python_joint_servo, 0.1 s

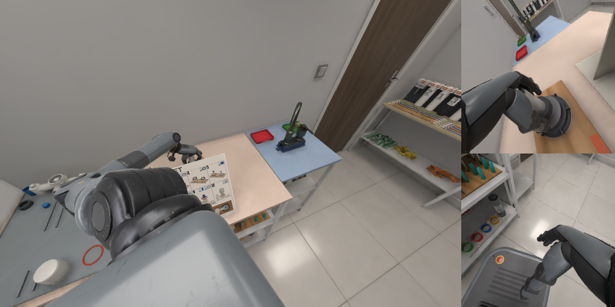R joints -14 13 -33 52 -148 16 -162, 190 -65 578, -37 37 -85, 90 -9 -43, 96, tips 17 -13 122, 29 106 123, 6 107 125, -18 107 121. L joints -41 48 31 91 88 -49 -47, 260 652 909, 0 0 -100, -100 5 0, 56, tips 17 -10 124, 27 -82 124, 6 -83 125, -13 -40 66. Torso joints 808. Base. Head 54 46. Camera 97 66 1564, 41 56 -72, 81 -59 0
right.servo_j([-0.252, 0.222, -0.568, 0.912, -2.591, 0.278, -2.833])
right.gripper.move(0.096)
right.move_thumb(0.017, -0.013, 0.122)
right.move_index(0.029, 0.106, 0.123)
right.move_middle(0.006, 0.107, 0.125)
right.move_ring(-0.018, 0.107, 0.121)
left.servo_j([-0.707, 0.846, 0.533, 1.588, 1.538, -0.860, -0.819])
left.gripper.move(0.056)
left.move_thumb(0.017, -0.010, 0.124)
left.move_index(0.027, -0.082, 0.124)
left.move_middle(0.006, -0.083, 0.125)
left.move_ring(-0.013, -0.040, 0.066)
torso.move(0.808)
base.move(0.000, 0.000, 0.000)
head.move(0.943, 0.800)

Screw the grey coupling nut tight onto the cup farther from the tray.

right.move_index(0.029, 0.106, 0.124)
left.servo_j([-0.706, 0.848, 0.534, 1.585, 1.541, -0.864, -0.825])
left.gripper.move(0.049)
left.move_thumb(0.017, -0.015, 0.124)
left.move_index(0.027, -0.078, 0.124)
left.move_middle(0.006, -0.079, 0.125)
head.move(0.940, 0.799)
